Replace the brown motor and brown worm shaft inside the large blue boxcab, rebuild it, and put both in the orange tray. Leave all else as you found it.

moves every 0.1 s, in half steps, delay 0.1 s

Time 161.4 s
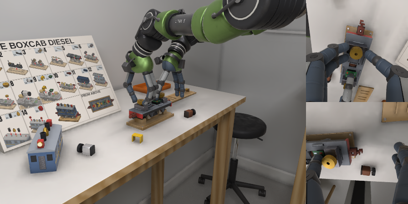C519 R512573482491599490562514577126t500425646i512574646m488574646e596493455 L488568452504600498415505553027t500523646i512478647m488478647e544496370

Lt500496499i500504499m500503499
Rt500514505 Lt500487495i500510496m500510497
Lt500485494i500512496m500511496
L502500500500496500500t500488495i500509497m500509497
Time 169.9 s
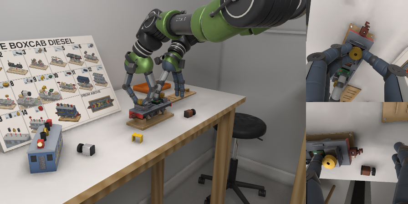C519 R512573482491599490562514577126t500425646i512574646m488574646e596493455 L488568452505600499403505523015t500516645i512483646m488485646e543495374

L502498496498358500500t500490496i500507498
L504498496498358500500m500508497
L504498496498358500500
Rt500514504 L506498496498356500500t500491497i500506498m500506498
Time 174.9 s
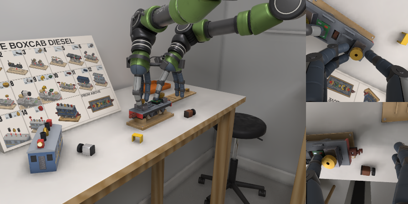C519 R512573482491599490562514577126t500425645i512574646m488574646e596493454 L489568451502600505479506402029t500523646i512477646m488478647e532484393

L498498500500644502500
L498498502500642502500
L498500502500642502500
L500500502502640502500
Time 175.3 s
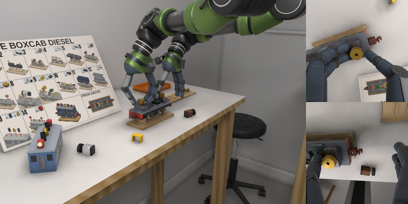C519 R512573482491599490562514577126t500425645i512574646m488574646e596493455 L488568451505600502411506455029t500523646i512477646m488478647e540492382

L502500502502624502500
L504500502504602502500
L502500500502564502500
hold
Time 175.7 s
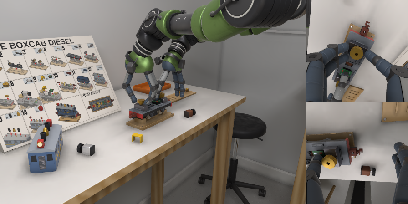C519 R512573482491599490562514577126t500425645i512574646m488574646e596493455 L488568452505600498409505541029t500523646i512477646m488478647e544496372

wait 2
L500500500500500500500
hold
Lt500496500i500504500m500504500
Lt500495500m500505500
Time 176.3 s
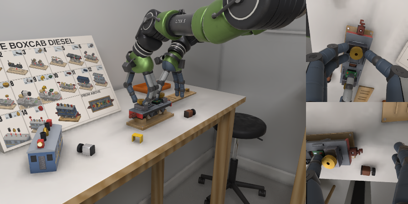C519 R512573482491599490562514577126t500425645i512574646m488574646e596493455 L488568452504600498415505553029t500523646i512477646m488478647e544496371

Lt500495500i500504500m500505500
Lt500496500i500504500m500504500
Lt500496499m500503499
L502500498t500489496i500508498m500508497
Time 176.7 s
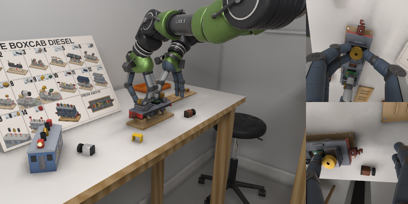C519 R512573482491599490562514577126t500425645i512574646m488574646e596493455 L488568452504600498415505553019t500518646i512482646m488483647e544496371

L502500498500496500500t500487495i500509497m500509497
L500500498500468500500i500508497
L498498500500436500500i500508497
L498498498500400498500i500507498
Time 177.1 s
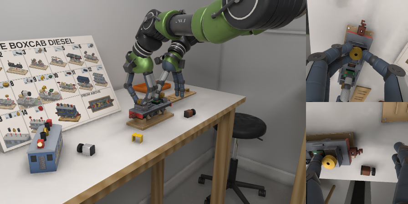C519 R512573482491599490562514577126t500425645i512574646m488574646e596493455 L488568452504600498410505544014t500516645i512484646m488485646e544496371

L500498496500376500500
L500498496498362500500t500490496i500506498
L502498496498358500500m500507498
L504498496498356500500t500491497
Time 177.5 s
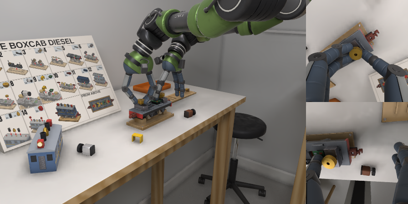C519 R512573482491599490562514577126t500425645i512574646m488574646e596493455 L488568451505600502405506471014t500516645i512484646m488485646e541493379

L504498496498356500500m500506498
L506498496498358500500i500505498
L506498498498358498500t500492497
L506498498498358498500
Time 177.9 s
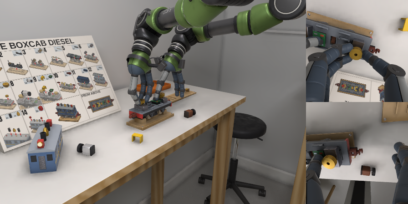C519 R512573482491599490562514577126t500425645i512574646m488574646e596493455 L488568451502600505462505408015t500516645i512484646m488485646e534486391

L506498500498356498500
L506498502498356498500
L506498502500358498500
L506498502500358498500
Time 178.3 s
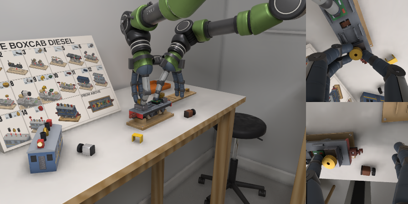C519 R512573482491599490562514578126t500425646i512574646m488574646e596493454 L489568451498600504548505412015t500516645i512484646m488485646e526479397

Rt500514505 L504498504500358498500t500491497m500507498
L504498504500356498500i500506498m500508497
L504498504502356500500t500490497i500507498
L502498504502356500500
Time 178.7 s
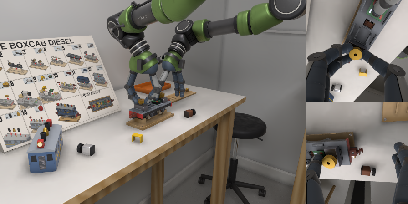C519 R512573482491599490562514577126t500425646i512574646m488574646e596494454 L489568451496600501595504470015t500516645i512484646m488484646e524482391

L502498506502358500500
L500498506502358498500t500492497i500506498
L498498506502358498500t500494498m500506498
L498498504502356498500t500495498i500505498m500506498
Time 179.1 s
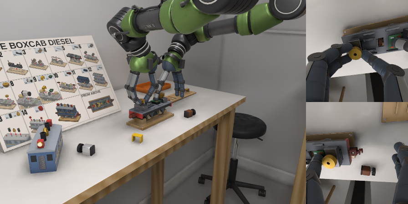C519 R512573482491599490562514577126t500425646i512574646m488574646e596493454 L489568452496600497577505564014t500515645i512483646m488484646e530490380

L498498504500360500500t500495498
L498500500500374500500t500496498
L498500498502398502500t500495498
L500500498502436502500t500494498
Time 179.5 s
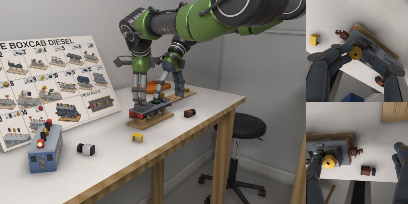C519 R512573482491599490562514577126t500425646i512574646m488574646e596493455 L489568452501600495505505600015t500516645i512484646m488484646e539495371

L500500500502470502500t500491497i500506498m500507498
Lt500489496i500507498m500508497
L502500500500498500500
Lt500491497
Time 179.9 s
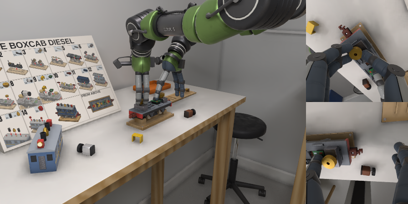C519 R512573482491599490562514577126t500425646i512574646m488574646e596493455 L489568452501600496485504599014t500516645i512484646m488485646e541496369

hold
Lt500494498i500505499m500506499
L500500498500502500500t500498499i500502499m500502499
L500500498500510500500t500501500i500499500m500499500
L502498500500534500500t500502500i500498500m500498500
L502498504500562500500t500503500i500496500m500496500
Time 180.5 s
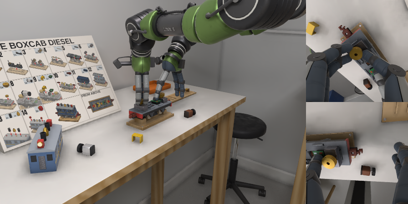C519 R512573482491599490562514577126t500425646i512574646m488574646e596493455 L489568452501600496488504599017t500518645i512483646m488484646e541496369

L504498502500596500500t500504500i500495500m500495500
L504498502500622500500m500496500
L504498500500636500500t500503500i500498500
L504498498502642500500t500502500m500498500
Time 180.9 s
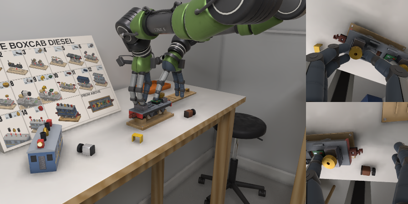C519 R512573482491599490562514577126t500425646i512574646m488574646e596493455 L489568452498600496547505588025t500521645i512478646m488479646e537494373

L502498496500642498500
L502498496500644498500t500501500
L502498498500644500500t500501500
L502500498500642500500
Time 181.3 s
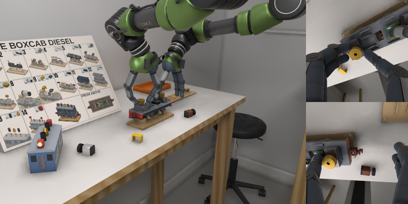C519 R512573482491599490562514577126t500425646i512574646m488574646e596493455 L489568452495600499598505520028t500523645i512478646m488478646e528488383

L502500496498642500500
L502498496498642500500
L500498496498644500500
L500498498498644500500
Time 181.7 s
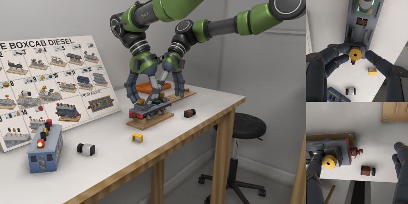C519 R512573482491599490562514577126t500425646i512574646m488574646e596493454 L489568451496600504578505437028t500524645i512478646m488478646e524481393

L500498498498644500500
L498498498500642500500
Rt500513504 L498498498500642500500
L498500498498642502500
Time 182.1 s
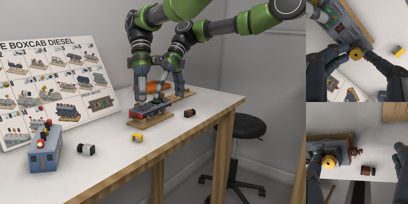C519 R512573482491599490562514577126t500425646i512574646m488574646e596493454 L489568451501600506501506400028t500524645i512478646m488478646e528481396

L498498500498644502500
L498500500500644502500
L498498500500642502500
L498500502500642502500
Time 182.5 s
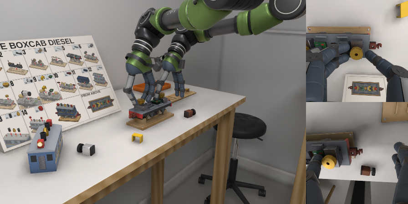C519 R512573482491599490562514577126t500425645i512574646m488574646e596493454 L488568451505600503423506437028t500524645i512478646m488478646e536488388

Rt500514505 L498500502500642502500
L500500502502640502500
L502500502502624502500
L504500502502602502500
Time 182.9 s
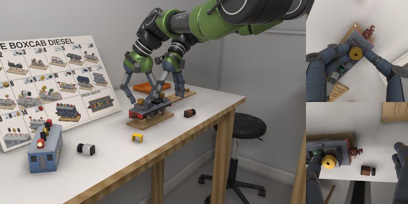C519 R512573482491599490562514577126t500425645i512574646m488574646e596493455 L488568452506600499400506508028t500524645i512478646m488478646e542494376

L502500500502564502500
hold
L500500500502510500500
L502500500500502500500
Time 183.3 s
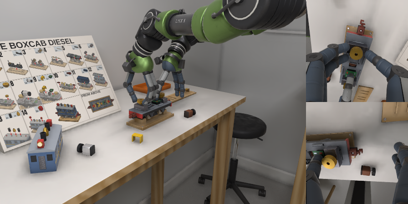C519 R512573482491599490562514577126t500425645i512574646m488574646e596493455 L488568452504600498415504553028t500524645i512478646m488478646e544496371

hold
hold
Lt500496500i500503500m500503500
Lt500495500i500504500m500504500
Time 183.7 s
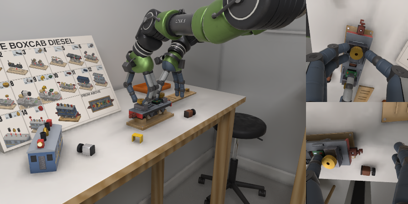C519 R512573482491599490562514577126t500425645i512574646m488574646e596493455 L488568452504600498415504553028t500524645i512478646m488478646e544496370

Rt500514506
Lt500496500i500504500m500504500
Lt500497499i500502500m500502500
Rt500514505 Lt500487495i500509497m500509497
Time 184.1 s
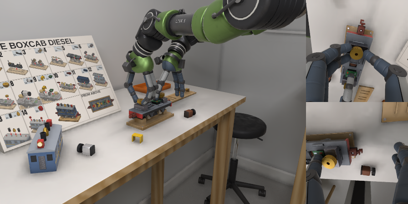C519 R512573482491599490562514577126t500425646i512574646m488574646e596493455 L488568452504600498415504553019t500519646i512482646m488482646e544496370

Lt500478490i500515494m500515494
Lt500477489i500517493m500516493
L502498498500494500500m500514495
Rt500513504 L500498498500468500500t500480491
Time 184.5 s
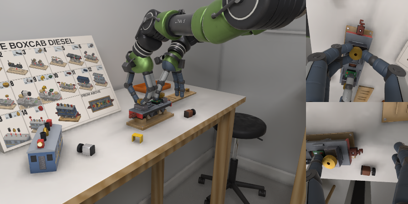C519 R512573482490599490562514577126t500425646i512574646m488574646e596493455 L488568452504600498415504553013t500516644i512484646m488486645e544496371

L500498498500436500500t500481491m500513495
L500498498500400498500t500481492i500515495
L500498496500376500500t500482492i500514495
L500498496498362500500m500512495
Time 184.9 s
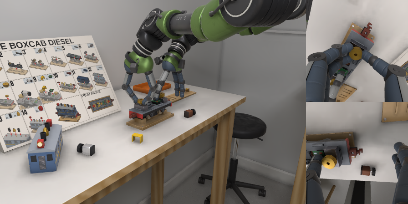C519 R512573482491599490562514577126t500425646i512574646m488574646e596493455 L488568452506600500401506513013t500516644i512484646m488486645e543495374

L502498496498358500500t500483493
L504498496498358500500t500484493i500513495
L504498496498358500500m500511496
L506498498498356500500
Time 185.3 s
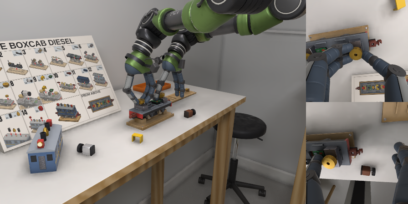C519 R512573482491599490562514577126t500425646i512574646m488574646e596493455 L488568451504600504426505433013t500516644i512485646m488486645e538490385

Rt500513504 L506498498498356498500
L506498500498358498500
L506498500498358498500t500485494i500512496
L506498502498358498500
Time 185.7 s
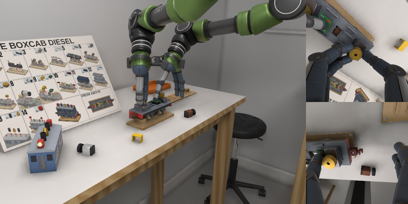C519 R512573482491599490562514577126t500425645i512574646m488574646e596493454 L488568451500600505495505400013t500516644i512485646m488486645e530482395

L506498502500356498500
L506498502500356498500
L506498504500356498500
L504498504500358498500
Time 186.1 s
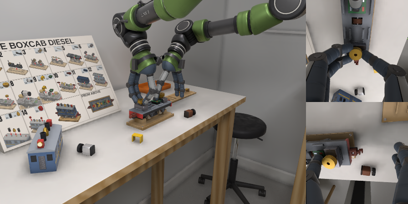C519 R512573482491599490562514577126t500425645i512574646m488574646e596493454 L489568451496600503574505433014t500516644i512485646m488485645e524480395

L504498504500358498500
L502498506502358500500t500487495i500511496m500510496
L502498506502356500500
Rt500512505 L500498506502356500500
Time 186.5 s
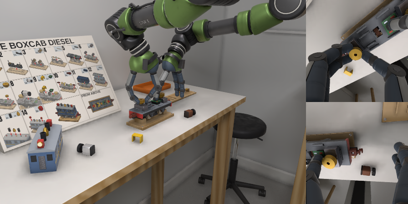C519 R512573482491599490562514577126t500425645i512574646m488574646e596494454 L489568452495600499599505514014t500516644i512484646m488485646e527486386

L500498504502356498500
L498498504502358498500t500488495
L498498502500360500500
L498500500500376500500
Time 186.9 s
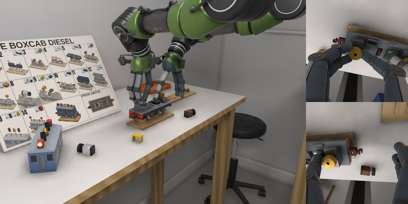C519 R512573482491599490562514577126t500424646i512574646m488574646e596493455 L489568452498600496552505586014t500515644i512484646m488485646e535493375

L500500500502398502500
Rt500513505 L500498498502436502500
L502496498
L500494500
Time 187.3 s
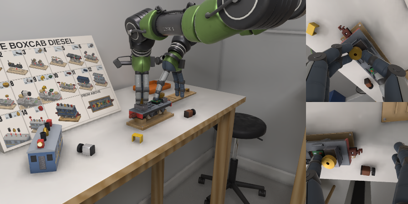C519 R512573482491599490562514577126t500424646i512574646m488574646e596493455 L489567452501600496486504599014t500515644i512484646m488485645e541496369

Rt500514504 L502494500
L500494500500500500500
hold
hold
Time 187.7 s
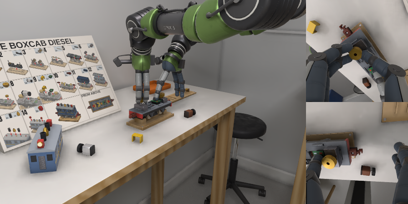C519 R512573482491599490562514577126t500425645i512574646m488574646e596493455 L489567452501600496485504599014t500515644i512484646m488485645e542496369

L502500498t500488496i500512495
hold
R506510500t500512502i500495500m500495500 L502496496500502500500
R504490496t500515501i500488500m500488500 L497478482500516500500
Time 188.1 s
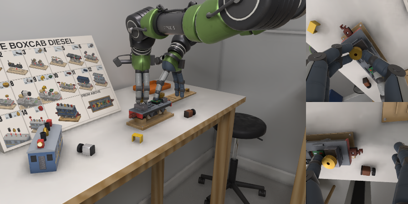C519 R512573482491599490562514577126t500425645i512574646m488574646e596493455 L489567452501600496485504599014t500516644i512484646m488485645e542496368

R502468494t500514501i500488500m500488500 L493464460498534500500
R497446492t500514501i500489500m500489500 L487478427498558500500
R497432492504502496500t500497500i500489500m500489500 L481508399498578500500
R497436490504514496500t500494500i500489500m500489500 L480532387500592500500t500489496i500510496m500509497
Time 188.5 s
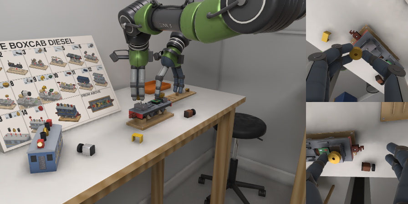C519 R512569481493599492562511577108t500436646i512561647m488561647e597494453 L487563446500600495503505600014t500516645i512484646m488486645e542497365

R495454486504530496500i500489500m500489500 L481540389500596500500
R489476479506550494500i500489500m500489500 L481542391500596500500m500508497
R480492473507564491500i500488500m500488500 L479544393500596500500
R478506469509572487500i500488500m500488500 L477552393498594500500
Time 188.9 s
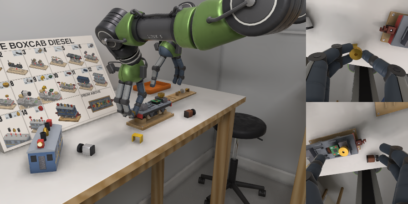C519 R510560479495600496577506563100t500430645i512547647m488547647e600496449 L483570424497600496562505578014t500516645i512484646m488486645e541498360

R478512469507574487500i500488500m500488500 L479560399498590500500
R480514471505570490500i500488500m500488500 L487560427498570500500
R480514473503560492500i500488500m500488500 L493556456498548500500
R487510481504540496500i500488500m500488500 L499542480498526502500
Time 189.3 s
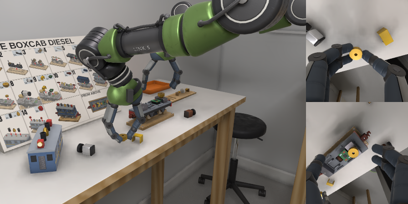C519 R506562474502600500596498528088t500430645i512535647m488535647e601497445 L479579409496600498591505542014t500516645i512484646m488486645e536497360

R493504490502520498500t500507501i500497499m500497499 L499528492
Rt500523503i500489497m500489497 L502514498
Rt500507500i500496500m500496500 L502506500500500500500
Rt500508499
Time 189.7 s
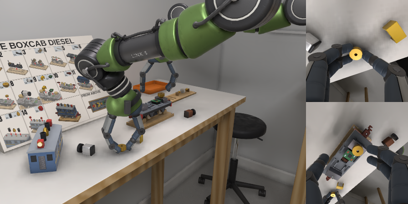C519 R504563472505600501599495511064t500442648i512524645m488524645e600497444 L479586406495600498595505531014t500516645i512484646m488486645e534496361

Rt500505498
Rt500508499
Rt500510499
Rt500511500
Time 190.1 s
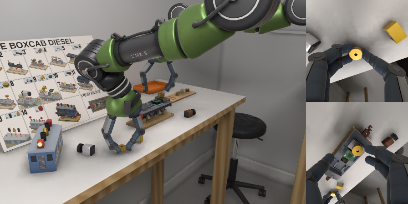C519 R504563472505600501599495511056t500449646i512522647m488522647e600497444 L479586406495600498595505531014t500516645i512484646m488486645e534496361

R504500500t500512500 L502496502
R506500502t500512500
Rt500512500
Rt500512500
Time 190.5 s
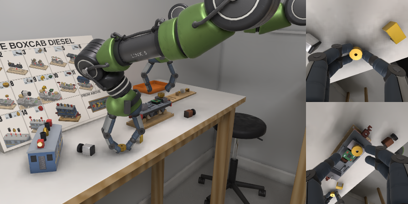C519 R505563472505600501599495511043t500462646i512522647m488522647e600497444 L479586406495600498595505531014t500516645i512484646m488486645e534496361

Rt500512500
Rt500511497i500491497m500491497
Rt500524491i500481493m500481493
Rt500502500i500501500m500501500 L502500500t500494498i500505498m500504498
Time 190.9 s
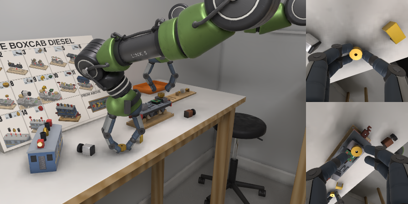C519 R505563472505600501599495511025t500476644i512519646m488519646e601497444 L479586407495600498595505531014t500516645i512484646m488486645e534496361

L502502500t500501500i500501500m500501500
Ri500512504m500512504 Lt500502500i500499500m500499500
Lt500503500i500497500m500497500
L502498500t500504500i500496500m500496500
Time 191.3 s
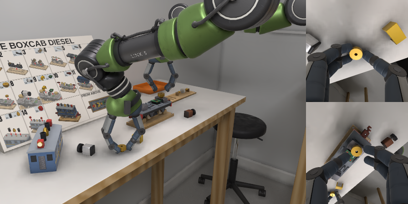C519 R505563472505600501599495511026t500477645i512521646m488521646e600497444 L479586407495600498595505531017t500518645i512483646m488484646e533496361

L502494500t500509500i500492500m500491500
L502478500t500516501i500488500m500487501
L502454500500496500500t500512501
L503432512502486496500t500507501
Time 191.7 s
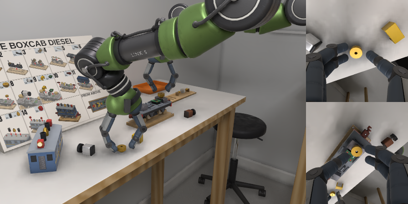C519 R505563472505600501599495511028t500477645i512522647m488522647e600497444 L478585407495600498595505531032t500526645i512476646m488477646e534496361

L504416536504470494500t500501500
L505420568505458490500m500498500
L507442598507450487500
L508464618509448487500
